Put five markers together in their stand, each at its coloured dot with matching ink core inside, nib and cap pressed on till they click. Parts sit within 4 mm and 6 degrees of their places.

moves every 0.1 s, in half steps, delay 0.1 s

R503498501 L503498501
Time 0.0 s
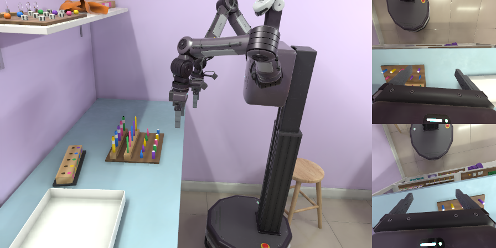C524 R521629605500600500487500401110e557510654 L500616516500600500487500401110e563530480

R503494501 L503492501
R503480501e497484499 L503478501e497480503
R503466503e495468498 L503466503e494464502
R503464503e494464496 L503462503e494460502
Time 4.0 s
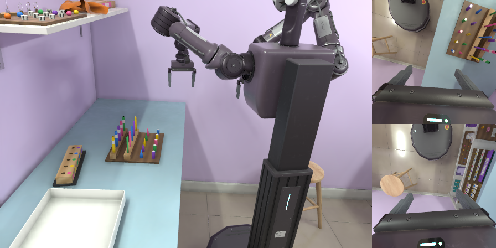C524 R592622614500600500401500486110e649503594 L502608611500600500401500486110e483523539

B487519444
B488517449
B490515454
B491513461
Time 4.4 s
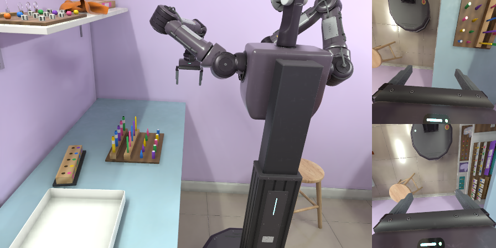C524 R601622608500600500400500503110e653503579 L511608621500600500400500503110e481523553

B492511467
B493509472
B495507478
B496505485
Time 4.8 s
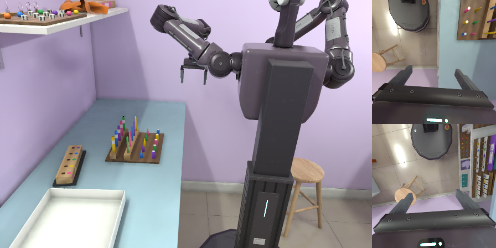C524 R605622604500600500401500513110e654503569 L517608626500600500401500513110e480523562

B498503492
hold
hold
L491502492502502499460e499496492
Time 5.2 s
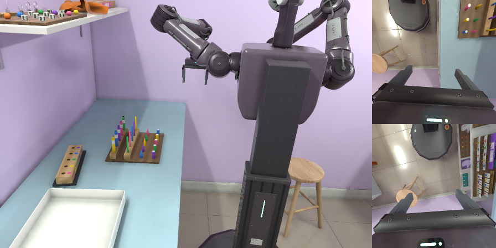C524 R606622604500600500401500515110e654502566 L518608627500600500401500515110e480523565

L476504485504502499460e494494475
L453510474506504500460e485494455
L431516466508506499500e480496435
L419520460509506497460e469516422
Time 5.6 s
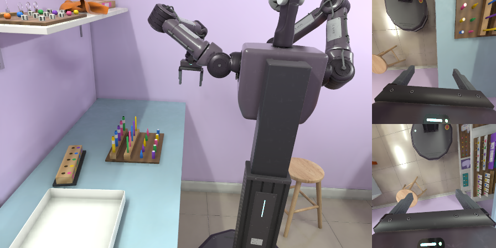C524 R606622604500600500401500515110e654502566 L511611623501600503402500518092e478522558

L411522456509506497460e469526415
L411524454510506499466e482516417
L412524454510508499500e496504419
L413524456510508499500e505496428
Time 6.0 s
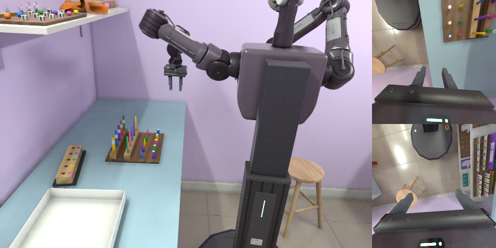C524 R606622604500600500401500515110e654502566 L491616614504599511403501523036e472525538

L411524456510506499500
L411522456510506499500
L416522457508506499500
L428518463508506499500
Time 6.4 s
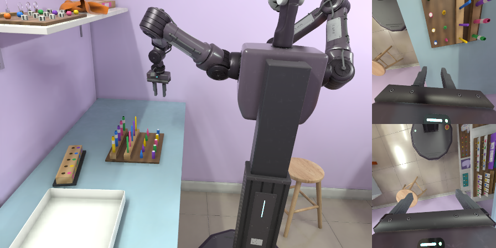C524 R606622604500600500401500515110e655503566 L471621605507598519404501529036e475524523

L444514471506504500500
L464508481504502501500
L479504488
L491500492
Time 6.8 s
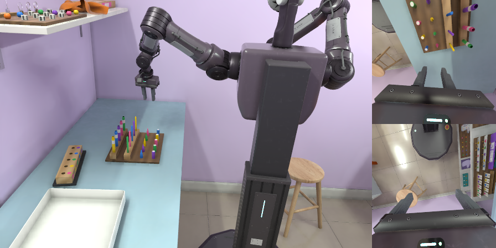C524 R606622604500600500401500515110e654503566 L460625600508597523405500532036e476523518

L501500496500500500500
L503498497
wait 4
L505496496
hold
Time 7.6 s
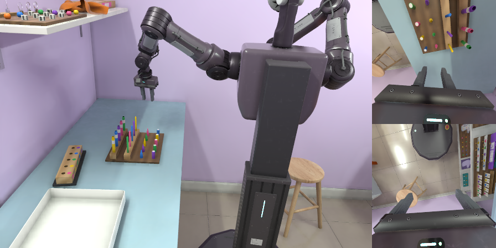C524 R606622604500600500401500515110e654503566 L459625599508597523405500532036e476523518

hold
hold
L489500493500498500500
L474502486500494500500
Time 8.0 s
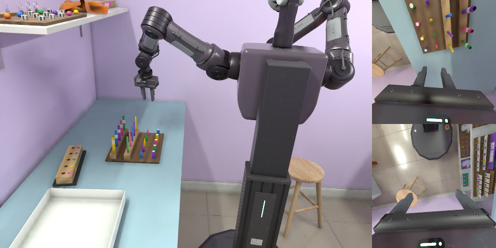C524 R606622604500600500401500515110e654503566 L459624599508597523405500532036e477523518

L452504472502488499500
L431506460502482499500
L423508446500478500500
L421508436501476502500
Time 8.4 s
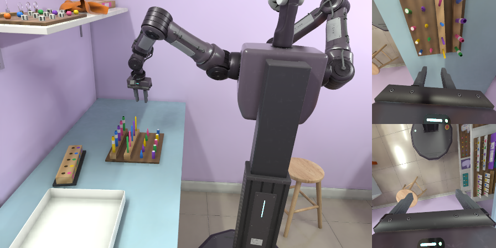C524 R606622604500600500401500515110e654503566 L449626594506597524403501523036e477523516

L424510426501476502500
L432512419500476500500
L445512413500476500500
L456514407501476502500
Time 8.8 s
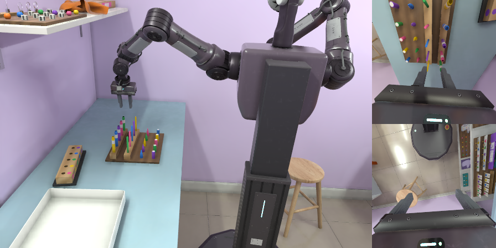C524 R606622604500600500401500515110e655503566 L432629578502597524400501505036e478524511

L468516401501476502500
L478518398500478500500
L490520396500478500500
L497522398500476500500
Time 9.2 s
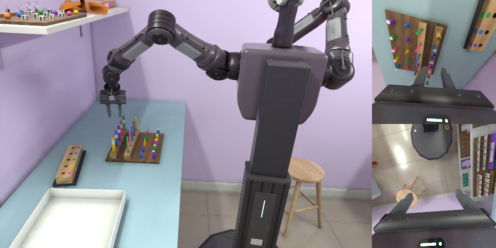C524 R606622604500600500401500515110e655503566 L424633556497597525401500487036e482525502

L505524410498480501500e518482492
L509524427498484501500e510466522
L509520453500490500500e501478523
L506516479500494500500e496494512
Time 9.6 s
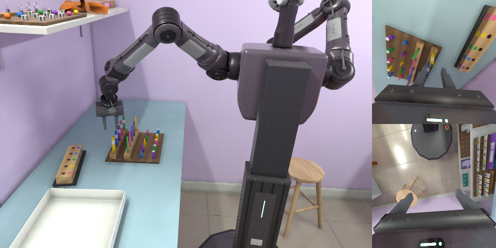C524 R606622603500600500401500515110e654503566 L425638536493597523404500471036e487522499

L503510490e493498511
L502504493e494496513
Le496496512
Le496496512
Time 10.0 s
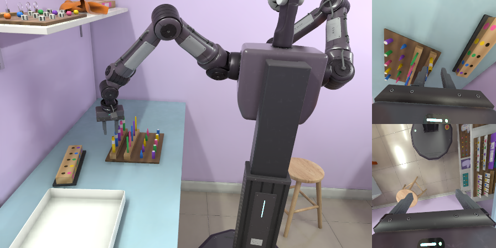C524 R606622604500600500401500515110e654503566 L425641534493597523405500469036e486520502

hold
hold
hold
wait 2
L501502508
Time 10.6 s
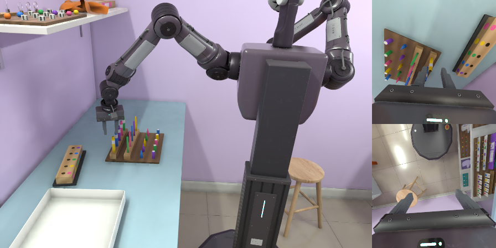C524 R606622604500600500401500515110e654503566 L425641534493597523405500469036e486519503

L501506521503500501500
L500516532
L501528540
L500540532
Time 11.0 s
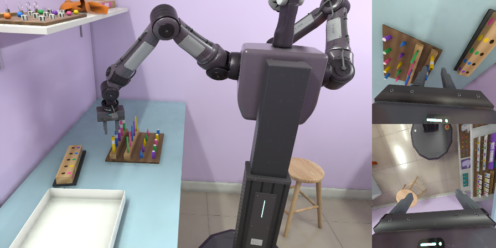C524 R606622604500600500401500515110e654503566 L425643538492597524405500469036e484521504

L500548519500498500488
L501550508
L502548499
L501536497
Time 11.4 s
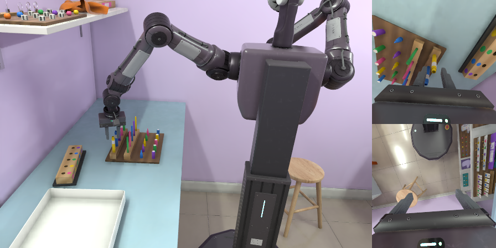C524 R606622604500600500401500515110e654503566 L425654543492597524405500468036e478528507

L501520497
L501508497
hold
hold
